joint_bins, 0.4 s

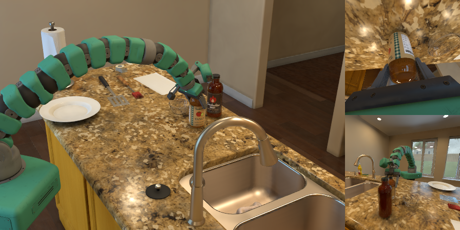R joints 48 20 -3 11 14 14 -20, 648 -548 106, 46 -27 -85, 50 87 0, 66. Torso joints 385. Camera -1020 -875 883, 87 23 -44, 26 -97 1

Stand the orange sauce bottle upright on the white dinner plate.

128 127 128 127 127 130 130 130 128
